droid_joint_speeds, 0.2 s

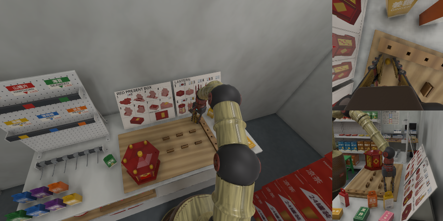R joints 11 44 27 64 0 45 47, 727 -131 36, 0 0 -100, -85 -53 0, 29. Torso joints 256. Camera 59 181 945, 66 -7 -75, -11 -99 0

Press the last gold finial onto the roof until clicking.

[0.00, 0.01, -0.01, -0.01, 0.00, 0.01, 0.00, 0.93, 0.000]
